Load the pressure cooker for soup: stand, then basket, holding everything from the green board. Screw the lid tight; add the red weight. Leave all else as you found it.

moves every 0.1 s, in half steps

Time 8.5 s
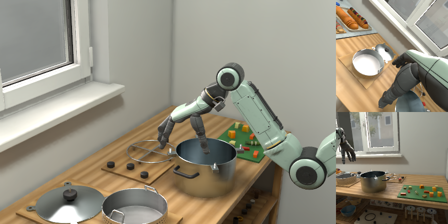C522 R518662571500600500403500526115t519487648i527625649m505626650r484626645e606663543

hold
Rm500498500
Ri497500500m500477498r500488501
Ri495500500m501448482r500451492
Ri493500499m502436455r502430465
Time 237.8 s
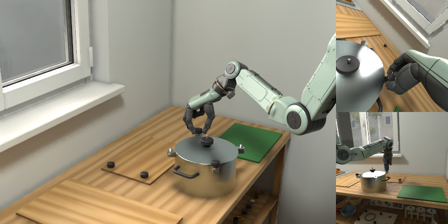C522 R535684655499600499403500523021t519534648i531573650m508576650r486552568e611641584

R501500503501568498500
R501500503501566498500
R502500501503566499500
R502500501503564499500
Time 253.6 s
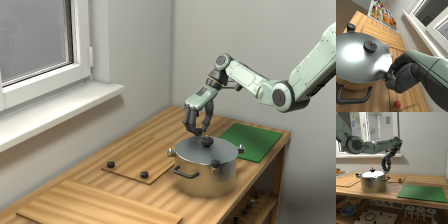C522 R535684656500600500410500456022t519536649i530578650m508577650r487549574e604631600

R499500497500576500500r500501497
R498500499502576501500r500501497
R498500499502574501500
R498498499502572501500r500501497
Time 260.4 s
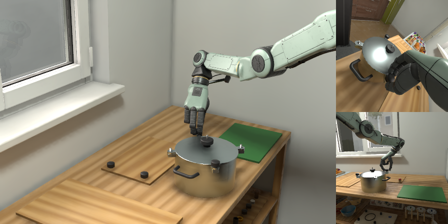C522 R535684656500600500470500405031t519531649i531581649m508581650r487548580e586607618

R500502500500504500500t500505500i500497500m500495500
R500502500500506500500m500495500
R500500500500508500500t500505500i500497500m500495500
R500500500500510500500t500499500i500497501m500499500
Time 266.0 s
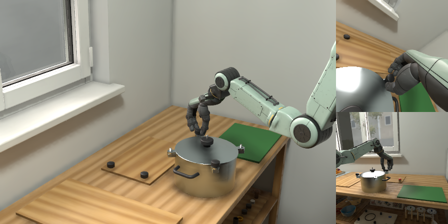C522 R535684656501600501441500581032t519531648i531582650m508582650r487548579e612645571

R500500500499438502500
R502500501500440500500
R502502501498440499500
R502502501497438501500
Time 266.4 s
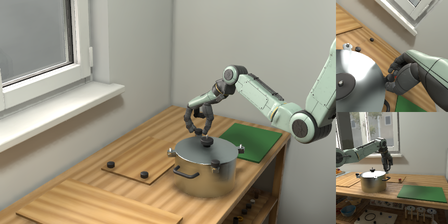C522 R535684656500600501411500545032t519531648i531582650m508582650r487548579e613644576

R499500502497434501500
R500500500498432499500
R500500500498428499500
R502502501498426499500
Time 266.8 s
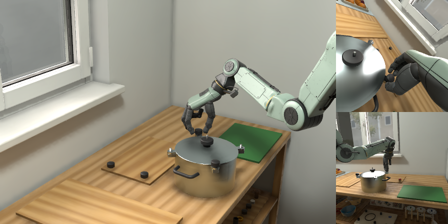C522 R535685656500600501400500493032t519531648i531582650m508582650r487548579e610639588

R501500503498426499500
R499500502498426499500
R500498500498426499500
R500498500498428499500
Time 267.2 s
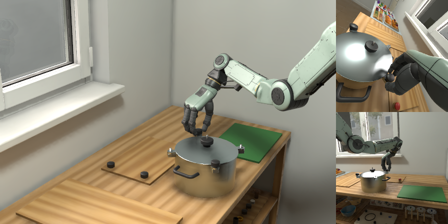C522 R535685656500600501420500440032t519531648i531582650m508582650r487548579e602629603

R500498500498432499500
R500498500500434500500
R500498500501440498500
R498500499501448498500
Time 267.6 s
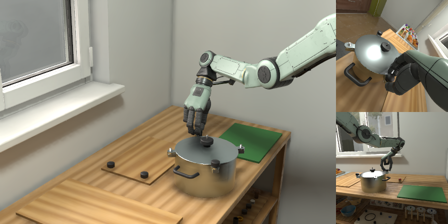C522 R535685656500600500457500410032t519531648i531582650m508582650r487548579e591614614

R498498499500458500500
R500498500498478499500
hold
hold
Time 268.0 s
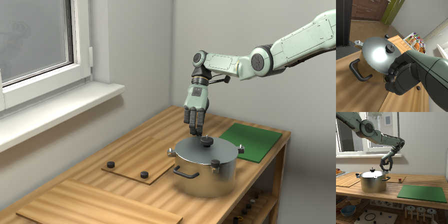C522 R535684656500600500470500404032t519531648i531581650m508582650r487548579e586606618

hold
R500500500502504501500t500502500i500497500m500497500
R500500500503506499500t500504500i500495500m500495500
R500500500501508498500t500504500i500495500
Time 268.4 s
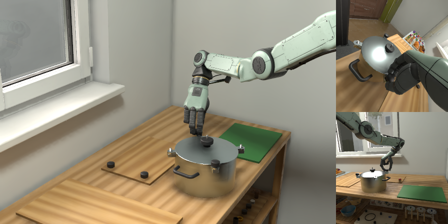C522 R535684656500600501467501405026t520533648i531578650m508578650r487548579e587608617

R500500500500510500500t500504500i500494500m500495500
R502500501499518502500t500499500i500500499m500495500
R500500500500530500500t500501500i500498500m500499500
R500502500500546500500t501505499i499496499m500498499r500500499
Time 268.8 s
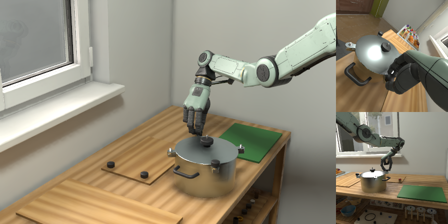C522 R535684656501600501451501413025t519533649i531577650m508576650r487548579e590613614

R502500501500558500500t501509498i499494499m500497498r500500496
R502500501499566502500t502511497m500496498
R500500500501572503500i499493498m500494498r500500496
R500500500502576501500t502510498r500500497
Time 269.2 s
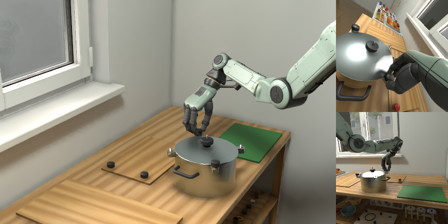C522 R535684656500600500414500449022t519535648i531576650m508576650r487548575e601628604

R501500498500576500500m500495498r500500497
R501500498500576500500r500501497
R500500500502576501500
R499500497502574501500r500501497
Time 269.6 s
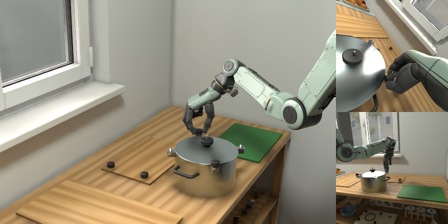C522 R535684656501600500400501506022t519535648i531576650m508576650r487549571e609639589

R499500497501572503500
R498500499499570502500r500501497
R498500499500566500500
R498500499503564499500
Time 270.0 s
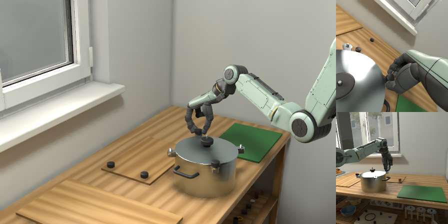C522 R535684656500600500417500555022t518535649i531576650m508576650r487550568e613644577

R498500499503562499500t503510497r500501499
R498500499500560500500
R498500499500562500500
R498500499500562500500
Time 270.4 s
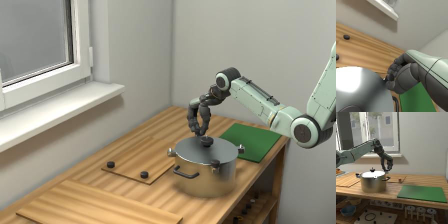C522 R535685656499600500451500587022t519535648i531576650m508576650r487551567e613645571

R496498498501562498500
R496498500501564498500t504511498
R496500500501564498500
R496500500499568497500
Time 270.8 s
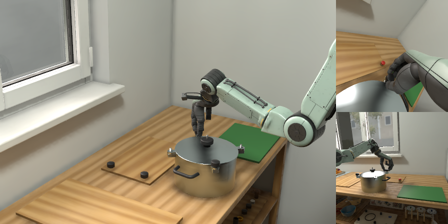C522 R535685656499600500498500600022t519535648i531576650m508576650r487551567e607644571

R496498500498572499500
R496500500498574499500
R496500500499576497500
R495498502499576497500
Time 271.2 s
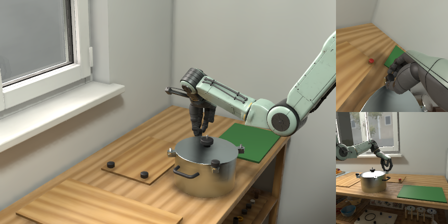C522 R535685656499600500552500585022t519535648i531576650m508576650r487551567e595638576

R495500502499576497500
R496498503499576497500
R496498503498576499500
R496498503498558499500
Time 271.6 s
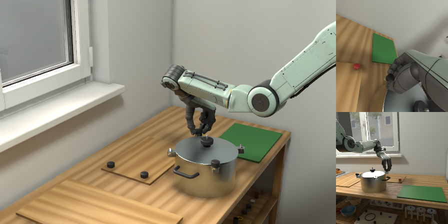C522 R535685656499600501590500544022t519535648i531576650m508576650r487551567e581627586

hold
hold
R499498502498500499500
R500500500500500500500
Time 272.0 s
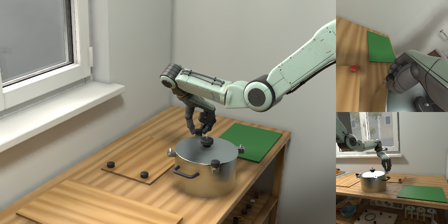C522 R535685656499600501592500539022t519535648i531576650m508576650r487551567e578624589

hold
hold
Rt505510498
hold
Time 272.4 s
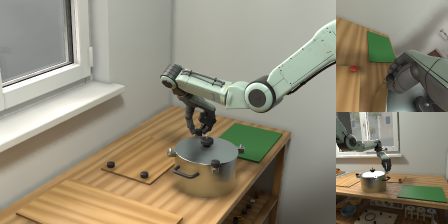C522 R535685656499600502592500539022t519535648i531576650m508576650r487551567e578624588

R499500502498498499500t503506499i499497499m500497499
R496498503496496498500t500501500i500499500m500499500
R496498503496492498500t499500500i500501500m500501500
R499500502499490497500t500499500
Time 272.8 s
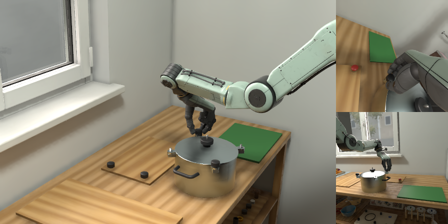C522 R535684656500600501591500542025t518534649i531577650m508577650r487551567e578624588

R500500500499478497500i500501500m500501500
R498500499498456499500t501499500i500501500m500501500
R500500500500438500500t500496500i500503500m500504500
R501500498500426500500t500497500m500503499
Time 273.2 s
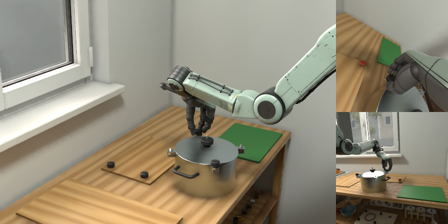C522 R535684656500600500569500572030t519531649i531579650m508580650r487551567e585631583

R501500498500422500500t500499500r500500501
R503502499500422500500i500502500r500498506
R503502499500422500500r500499506
R503502499500426500500r500499506
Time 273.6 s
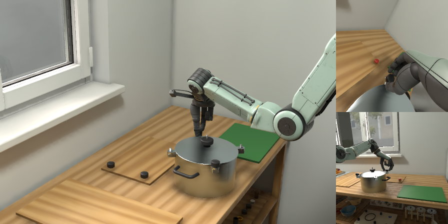C522 R535684656501600500516500599032t519531649i531581650m508582649r487550573e599641574

R501500498500428500500r500499506
R500502500499430502500r500499506
R502502501499434502500r500499504
R502502501499436502500
